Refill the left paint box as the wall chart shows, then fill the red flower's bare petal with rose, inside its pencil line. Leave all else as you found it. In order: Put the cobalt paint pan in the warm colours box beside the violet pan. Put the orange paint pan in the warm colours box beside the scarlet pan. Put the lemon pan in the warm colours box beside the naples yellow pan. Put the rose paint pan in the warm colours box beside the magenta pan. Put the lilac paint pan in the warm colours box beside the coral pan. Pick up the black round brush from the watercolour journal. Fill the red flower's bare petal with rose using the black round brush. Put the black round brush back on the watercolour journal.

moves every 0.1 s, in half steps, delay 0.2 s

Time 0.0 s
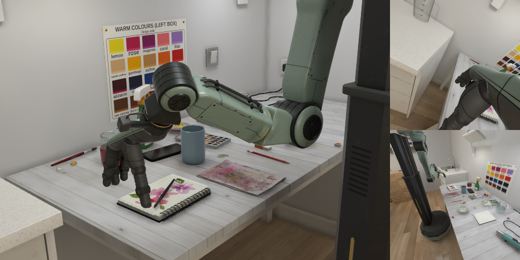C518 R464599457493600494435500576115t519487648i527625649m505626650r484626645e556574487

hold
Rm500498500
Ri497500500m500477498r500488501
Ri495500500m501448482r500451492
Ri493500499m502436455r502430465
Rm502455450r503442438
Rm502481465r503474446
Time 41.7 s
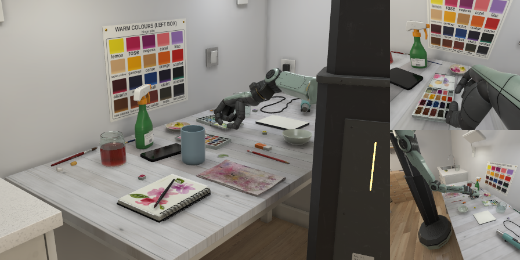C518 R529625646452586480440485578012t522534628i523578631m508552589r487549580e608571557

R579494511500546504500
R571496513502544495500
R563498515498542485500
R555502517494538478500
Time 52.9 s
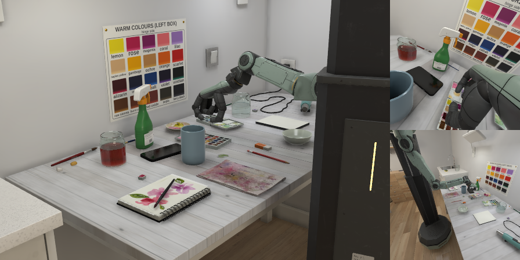C518 R512610627480597483421495561015t522532629i523581631m508552589r487549579e600571553

R515470487
hold
hold
hold
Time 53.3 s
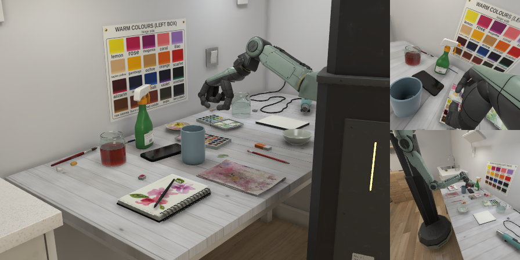C518 R515603623481597482421495561015t522532629i523581631m508552589r487549579e601572551

hold
hold
B502500505
B505500514
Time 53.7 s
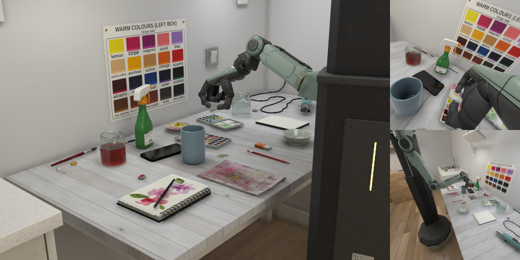C518 R515603623481596482421496561015t522532629i523581631m508552589r487549579e601572552

R500500500 B509500524
B512500532
R500500500 B515501539
R499500498 B517501547
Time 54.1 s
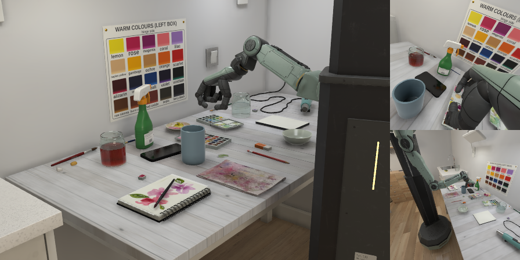C518 R509603620482596481417496555015t522532629i523581631m508552589r487549579e600572554

B519501552
B521501557
B523501561
B524501564
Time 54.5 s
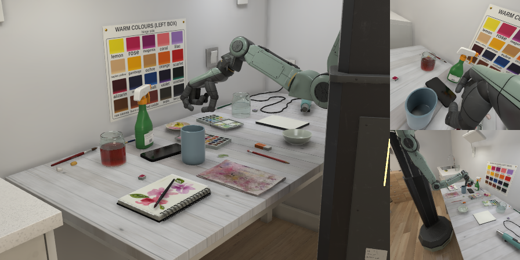C518 R497603611485596478410496544015t522532629i523581631m508552589r487549579e595572559

B524502565
B524502564
R499500498 B523501561
B522501558
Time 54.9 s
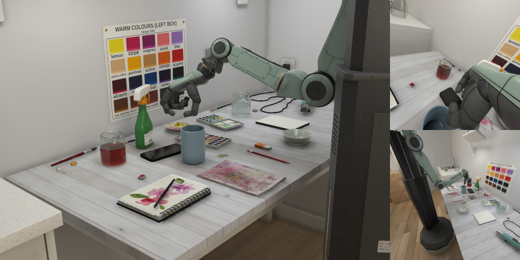C518 R480603595490596476403496523015t522532629i523581631m508552589r487549579e588572565

B520501555
B518501550
B516501543
B513501535
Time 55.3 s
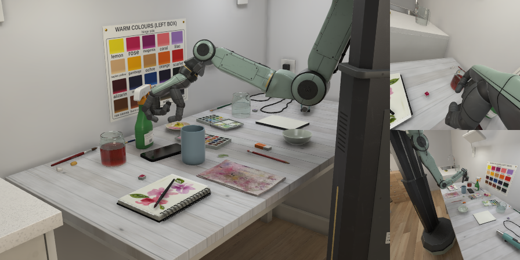C518 R471603581494596474400496508015t522532629i523581631m508552589r487549579e582572568

R501498502 B510501527
B507500518
R501500502 B504500509
R501500502
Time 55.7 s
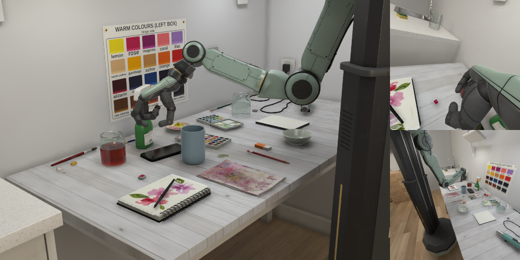C518 R466603572497596474400496498015t522532629i523581631m508552589r487549579e578572570

hold
hold
hold
hold
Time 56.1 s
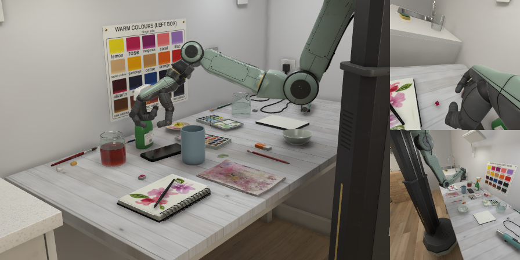C518 R466603571497596474400496497015t522532629i523581631m508552589r487549579e578572570

R500504500
R500516500e500518500
R500534500e500536500
R500546500e500544500
R500552500e502544499
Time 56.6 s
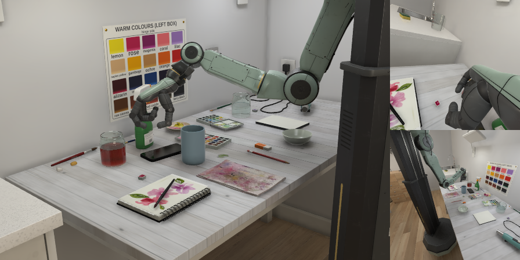C518 R466607571497596474400496497015t522532629i523581631m508552589r487549579e578575570

R500550500e502542499
R500540500e500540500
R500538500e500540500
R500540500e500542500
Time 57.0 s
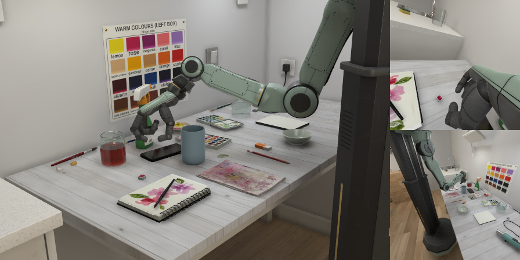C518 R466617571497596474400496497015t522532629i523581631m508552589r487549579e578585570

R502540499e500542500
R502530499e498540501
R500514500e498524501
hold
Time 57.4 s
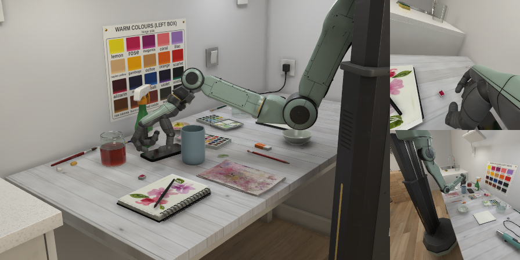C518 R466626571497596474400496497015t522532629i523581631m508552589r487549579e578594570

hold
hold
hold
R500498496500490500500i500499500
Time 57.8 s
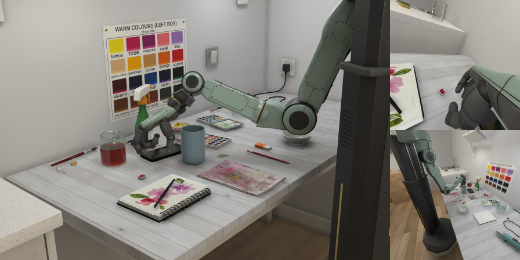C518 R466626571497596474400496497015t522532629i523581631m508552589r487549579e578595570

R497496490502480499500t500503499i500497499m500500498r500500498
R494496490503470498500t500501500i500499500m499500501r500500501
R492498486504462500500t500502499i500498499m499500500r499500500
R491500484503456501500t500500501i500501500m500500501r500500501
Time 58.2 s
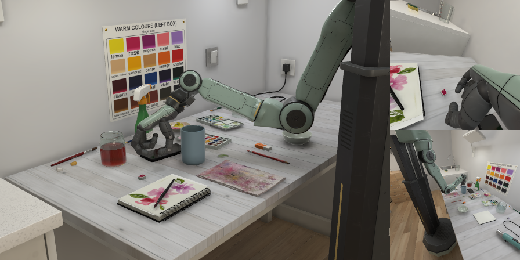C518 R465626570501597475402497483013t522534628i523579630m508552588r487549579e574593571

R491502484503452501500
R492504486504452500500t500499500
R493508488504452500500
R491510489503454501500
